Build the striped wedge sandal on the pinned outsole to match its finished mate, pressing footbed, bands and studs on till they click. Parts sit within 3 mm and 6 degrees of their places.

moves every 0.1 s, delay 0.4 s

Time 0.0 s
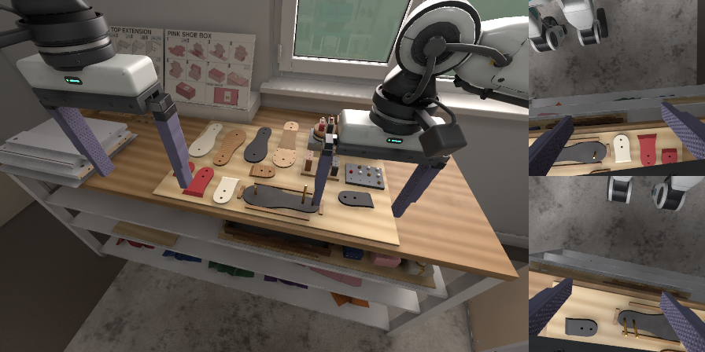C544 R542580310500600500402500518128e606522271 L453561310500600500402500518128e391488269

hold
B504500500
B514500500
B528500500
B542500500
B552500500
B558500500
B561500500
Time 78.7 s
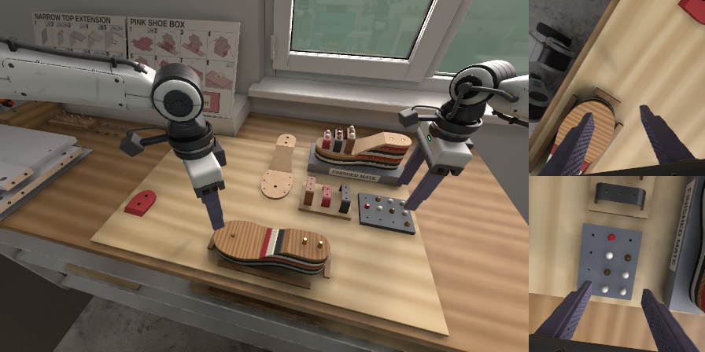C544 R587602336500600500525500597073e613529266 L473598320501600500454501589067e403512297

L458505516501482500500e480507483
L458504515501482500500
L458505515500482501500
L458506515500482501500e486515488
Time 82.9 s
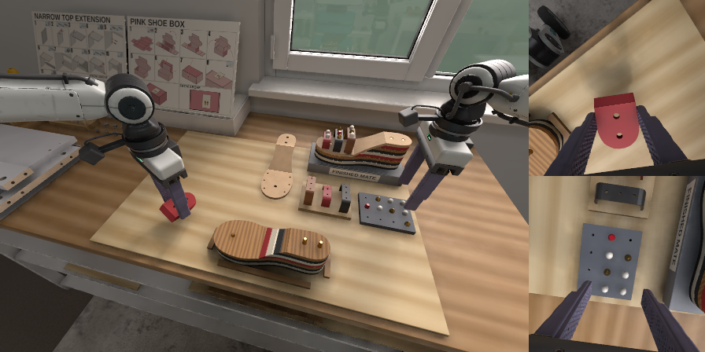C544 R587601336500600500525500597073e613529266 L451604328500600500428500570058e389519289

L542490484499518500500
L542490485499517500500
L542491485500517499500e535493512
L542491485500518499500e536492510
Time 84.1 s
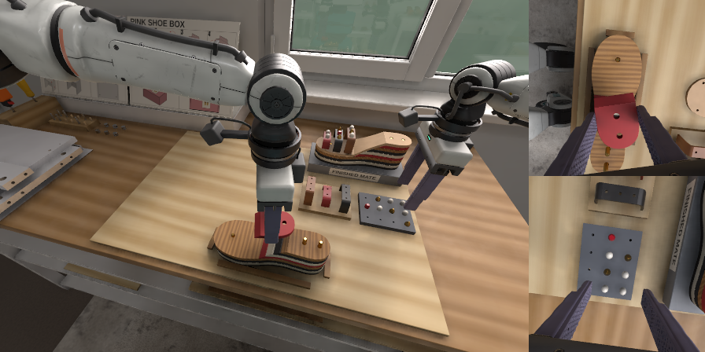C544 R587601336500600500525500597073e613529266 L506592307500600500502500600058e433510306

hold
hold
hold
L499503501
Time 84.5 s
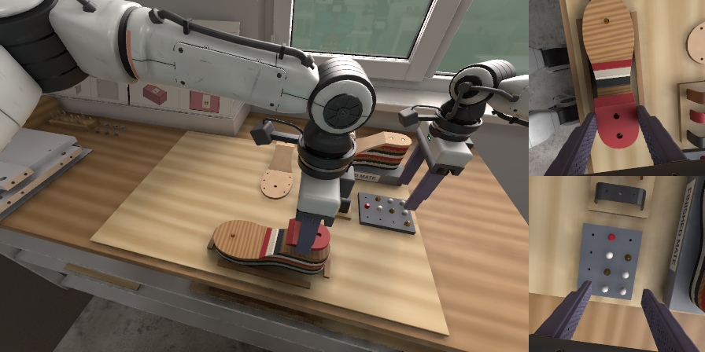C544 R587601336500600500525500597073e613529266 L520591303499600500521500598058e447511306

L499506501
L499508500
L500509500
L500511500
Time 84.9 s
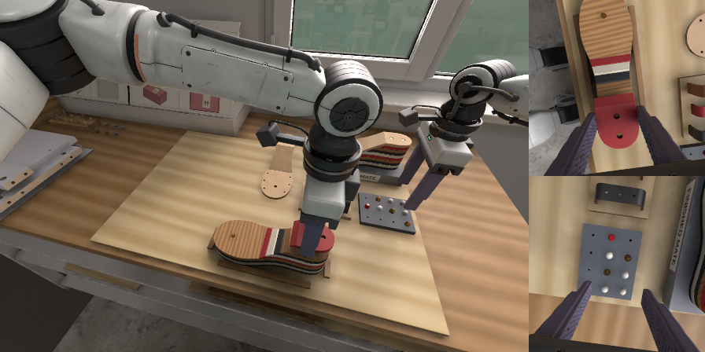C544 R587601336500600500525500597073e613529266 L522592302500600500524500597058e448511306

L500512500
L500508500
hold
hold
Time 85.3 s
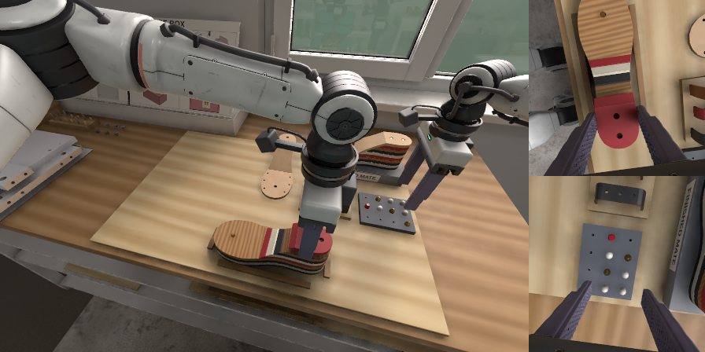C544 R587601336500600500525500597073e613529266 L521595302500600500524500597058e448513307

hold
hold
L500500500500501500510
L500500500500501500509
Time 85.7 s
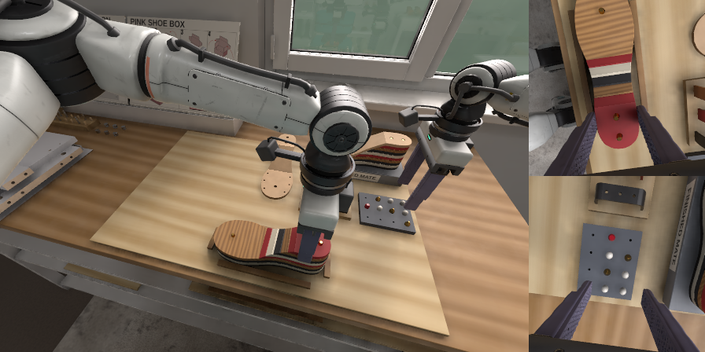C544 R587601336500600500525500597073e614529266 L521598302500600500524500597058e448515307

hold
hold
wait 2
L500497500
L500491500
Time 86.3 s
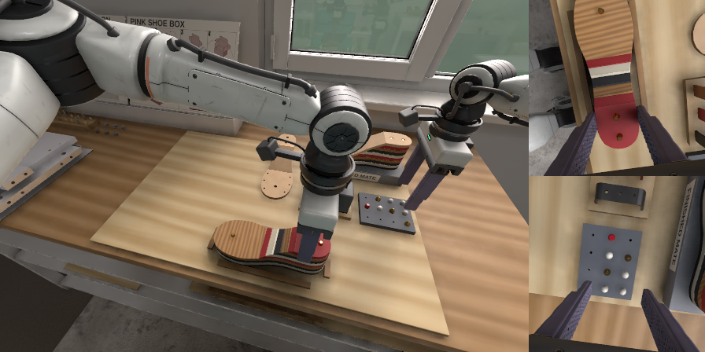C544 R587601336500600500525500597073e613529266 L521598302500600500525500597058e448515307

L499487504500496500503
L498485512500490500500
L497487519500486500506
L496493522500484500500e495495499
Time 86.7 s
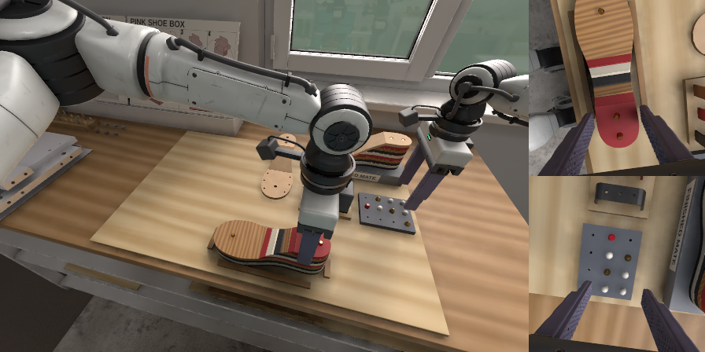C544 R587601336500600500525500597073e613529266 L521598302500600500525500597067e448514307

L495498524500482500509e496496499
L495500524500481500500
L496501524501482500503
L496502524501482500500
